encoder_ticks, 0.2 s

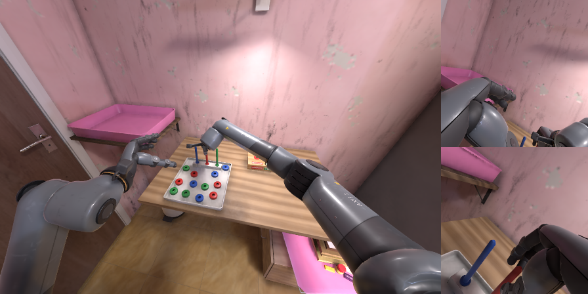R joints 70 27 -52 57 -148 53 -129, 778 -16 137, 27 6 -96, 96 -3 27, 28, tips 17 25 124, 25 69 125, 6 69 125, -13 40 67. L joints 6 29 6 142 -154 63 -106, 520 116 333, 61 -68 -42, -80 -52 -30, 96, tips 17 13 122, 29 -106 124, 6 -107 125, -18 -107 121. Torso joints 631. Camera 138 -11 603, 81 -11 -58, -13 -99 0
2839,2357,1454,2698,363,2653,585,28,17,25,124,25,69,125,6,69,125,-13,40,67,2121,2374,2121,3666,299,2765,839,96,17,13,122,29,-106,124,6,-107,125,-18,-107,121,631

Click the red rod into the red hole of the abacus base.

2839,2358,1454,2698,364,2652,585,28,16,25,124,25,68,125,6,69,125,-13,40,67,2121,2374,2121,3666,299,2765,838,96,17,13,122,29,-106,124,6,-107,125,-18,-107,121,631
